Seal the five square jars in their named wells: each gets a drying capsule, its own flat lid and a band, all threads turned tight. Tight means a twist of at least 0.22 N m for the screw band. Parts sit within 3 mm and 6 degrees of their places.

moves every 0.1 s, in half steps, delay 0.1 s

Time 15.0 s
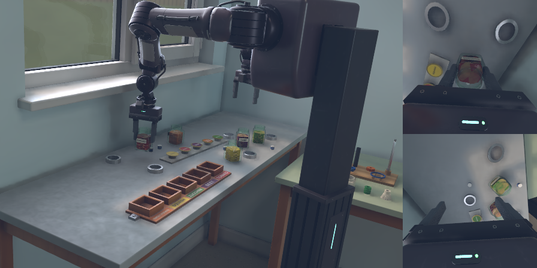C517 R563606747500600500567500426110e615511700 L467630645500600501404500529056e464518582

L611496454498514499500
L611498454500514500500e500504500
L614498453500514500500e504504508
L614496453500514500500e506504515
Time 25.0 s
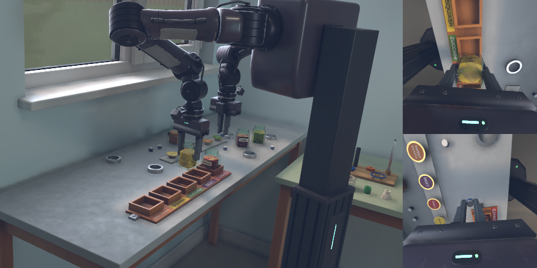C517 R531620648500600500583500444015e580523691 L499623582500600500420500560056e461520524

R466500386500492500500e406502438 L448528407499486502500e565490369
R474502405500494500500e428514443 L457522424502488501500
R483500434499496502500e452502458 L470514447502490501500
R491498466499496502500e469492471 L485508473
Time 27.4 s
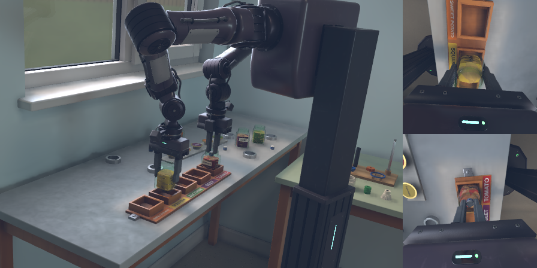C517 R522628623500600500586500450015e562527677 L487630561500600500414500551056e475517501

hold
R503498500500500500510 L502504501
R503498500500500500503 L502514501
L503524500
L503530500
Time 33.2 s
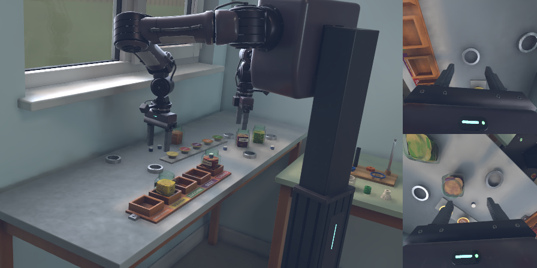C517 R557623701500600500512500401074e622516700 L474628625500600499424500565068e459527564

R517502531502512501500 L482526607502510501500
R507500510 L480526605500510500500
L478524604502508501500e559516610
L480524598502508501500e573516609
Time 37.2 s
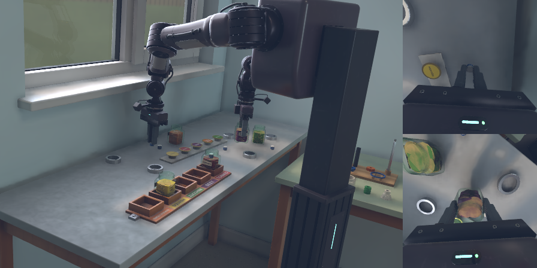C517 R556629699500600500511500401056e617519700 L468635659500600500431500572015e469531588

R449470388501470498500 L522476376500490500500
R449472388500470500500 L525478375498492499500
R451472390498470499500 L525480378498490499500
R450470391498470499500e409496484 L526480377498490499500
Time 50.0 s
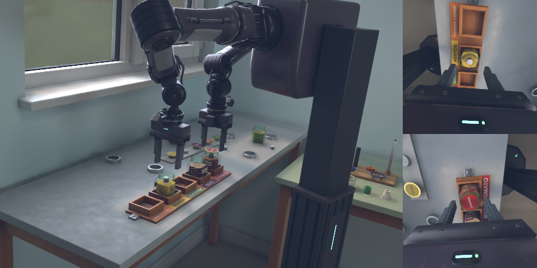C517 R523623624500600500586500449060e563525679 L486618562499600500414499551062e478514497

R547478551500506500500 L505482562500506500500
R564496574500508500500 L505502589498508499500
R576514588500510500500e589488561 L503520608498510499500
R581522592500510500500e602490558 L504528614500512500500
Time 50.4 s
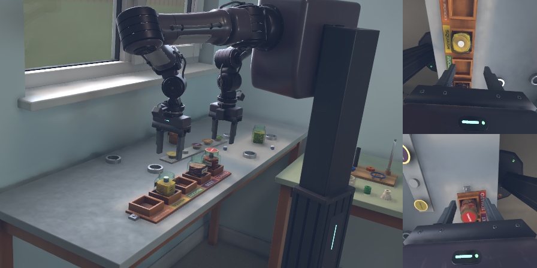C517 R536622639500600500583500444060e579522691 L487618581500600500417500556062e464522517

R581522592500508500500e608492547 L505528612502512501500
R580522589500508500500e612490538 L506528610502512501500
R580522589500510500500e615490527 L506528608500512500500
R582524590500510500500e616494516 L505528609500510500500
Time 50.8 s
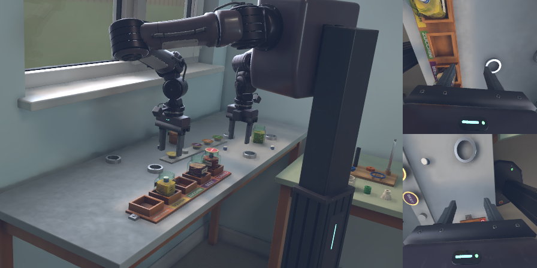C517 R554627660500600500579500438060e604520700 L487625606500600500423500563062e458529545

R581524592500510500500e612494505 L504528614502510501500e507520616
R579522591500510500500e615504495 L504528614502512501500
R581522592500510500500e609506485 L503528611502512501500
R582524590501510498500 L504528606502510501500
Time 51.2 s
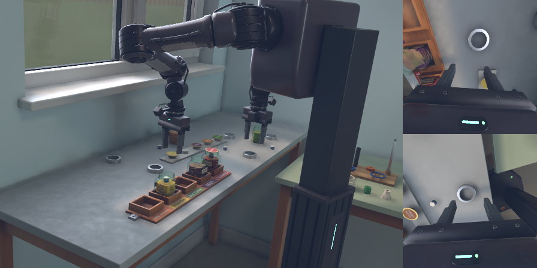C517 R572632681500600499574500432060e630520699 L488632632500600500428500570062e461534570

R578522589503510500500 L502526600502510501500
R574522587500510500500e568506477 L501520574502508501500
R571520582500508500500 L500510546501504498500
R555514560501506498500 L498504519501502498500
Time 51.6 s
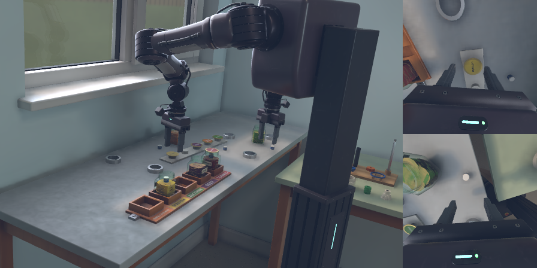C517 R589638701500600499569500427060e646520693 L488637650500600499432500574062e469537585

R533506535503504500500 L499500502
R513502515502502501500 L498500493502500501500
R505500504
hold
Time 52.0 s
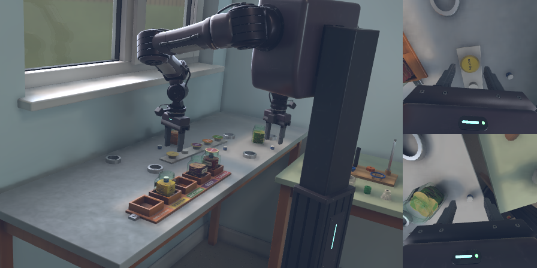C517 R593639707499600500567500426060e649520692 L488637650500600500433500574062e469537585

hold
R500498497
hold
R498496496
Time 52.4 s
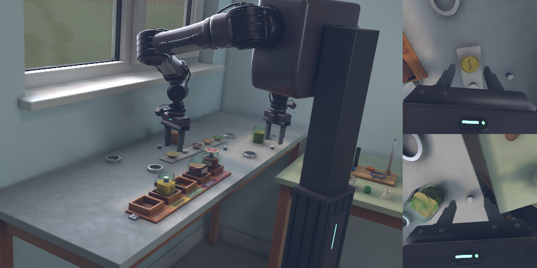C517 R593639707499600500567500426060e649520692 L488637650500600500433500574062e469537585

R496496492 L498498496
hold
hold
R501500498500500500469 L500500497
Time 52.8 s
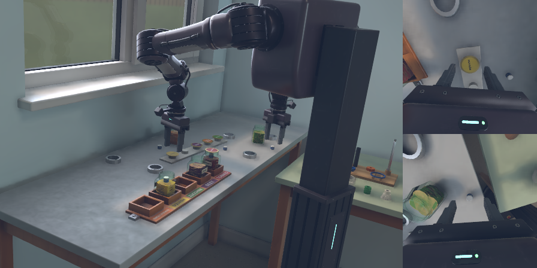C517 R593639706499600500567500426060e648520692 L488637650500600500433500574062e469537585

R501512498 L500512497
R500524497 L500524497
R500524497 L500524497
R501518498501500498500 L500516497
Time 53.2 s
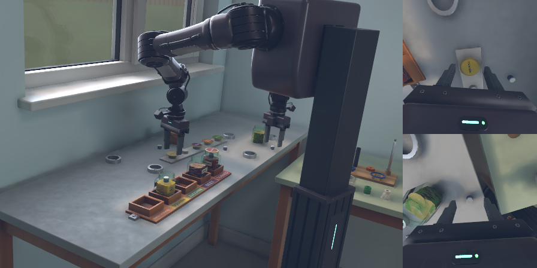C517 R593643706500600500567500426049e646522693 L488641650500600500433500574062e470539586

R501508498 L501508496
hold
hold
R500498497
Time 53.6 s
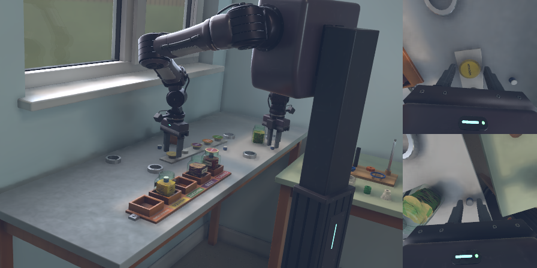C517 R593645706500600500567500426029e646523693 L488642650500600500433500574062e470540586

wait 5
R501498498
hold
hold
hold
R500498497500500500483 L500500497500500500482
hold
hold
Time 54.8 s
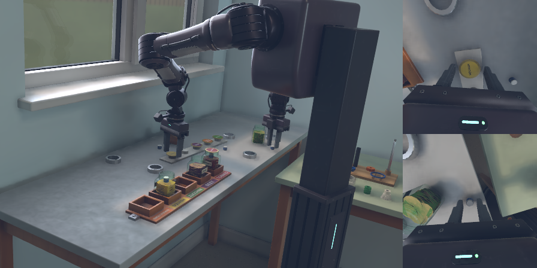C517 R593645706500600500567500426029e645523693 L488642650500600500433500574062e470540586

hold
R501498498500500500495
hold
R501490496 L500490497
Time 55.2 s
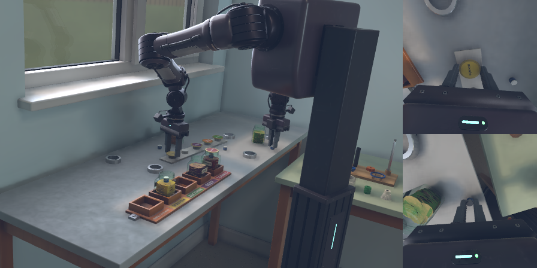C517 R593645706500600500567500426015e645523693 L488642650500600500433500574047e470540586

R499476494 L501476496500500500496
R491462486 L501462483500498500500
R475452466500498500500 L499452462500496500500
R454454442500496500500 L498456433500494500500
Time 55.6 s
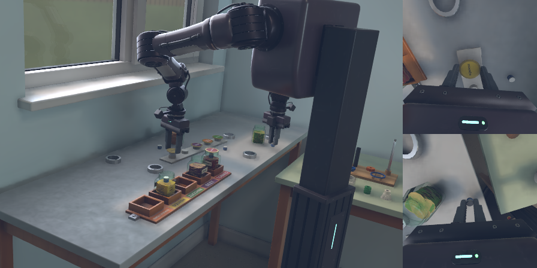C517 R592640705500600500567500426015e648521693 L488638649500600500432500574046e469538584

R438466420500494500500e457496520 L497470402500492500500e462480421
R428474407500492500500 L496480386500490500500
R424476405500492500500 L497482382498488499500
R427478404498492499500 L500482382498488499500
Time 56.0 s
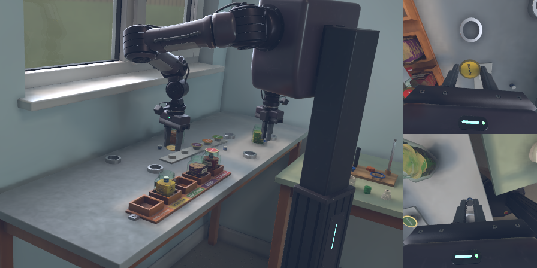C517 R577631686500600500571500430015e637521697 L487630626499600501427499569046e459533561

R426478406500492500500 L500482382500488500500
R427480404500492500500e389512513 L500484382500488500500
R429480405500492500500e379510503 L500484382498490499500
R427478404500492500500e380510496 L500482382498490499500
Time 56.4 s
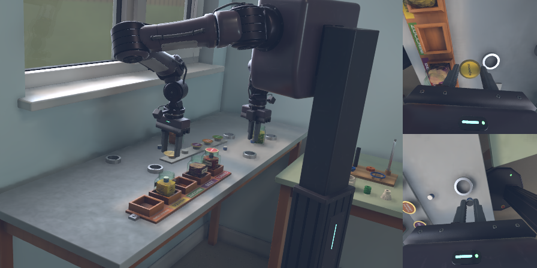C517 R561627665500600500575500434015e613524700 L487626600500600500421499561046e459528534

R427478404500492500500 L499484383500488500500
R426478406500492500500 L500486384500488500500
R428478407500492500500e373492459 L501486387500490500500
R429478405499492502500e371472445 L502488406500490500500
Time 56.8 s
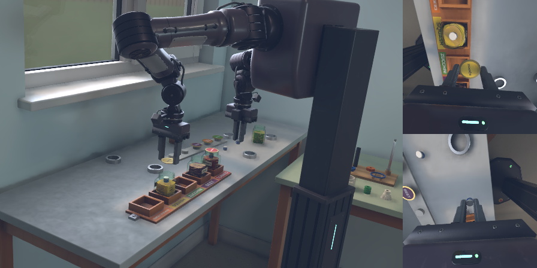C517 R544622644500600500579500439015e585525693 L486623574500600500416500554046e470519506

R428482407499492502500e381468435 L503494434
R428488407500492500500e395484427 L502496464498496499500
R428496407500492500500e409504421 L501498486
R429502408499492502500 L501498498499500502500
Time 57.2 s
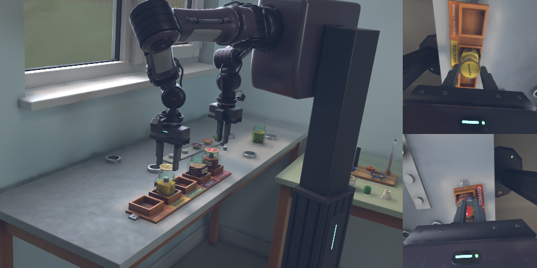C517 R527619623501600501583500444015e561522677 L486621561500600500414500550046e477515497

R431502409499492502500
R444502422499494502500
R460500444499496502500
R479500469499496502500
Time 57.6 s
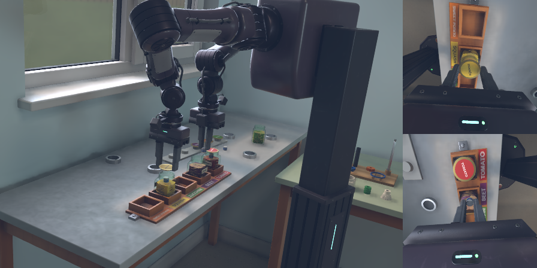C517 R512620604501600500586499448015e549525661 L486621561500600500414500551046e477515498

hold
hold
hold
hold
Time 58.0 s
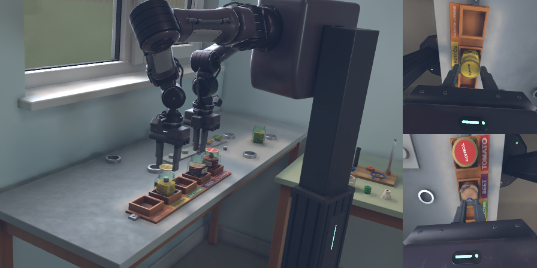C517 R510620602500600499586500449015e549525659 L486621561500600500414500551046e477515498

hold
hold
hold
R503500502 L504498501
